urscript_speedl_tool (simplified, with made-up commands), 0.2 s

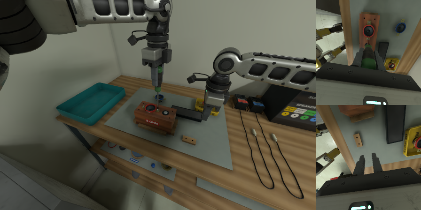R 189 303 298, 0 100 -1, 36 1 93, 22. L -1 191 374, 0 100 1, 50 -1 87, 29. Base. Head 0 40. Camera 1295, 0 64 77, 100 0 0

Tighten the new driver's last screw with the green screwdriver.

right: speedl(in_tool([0.000, 0.000, 0.000, 0.00, 0.00, 0.00]), a=5)
right: rq_move(204)
left: speedl(in_tool([0.002, 0.000, 0.036, 0.04, -0.01, -0.63]), a=5)
left: rq_move(255)
set_base([0.000, 0.000, 0.00])
set_head([0.00, 0.00])
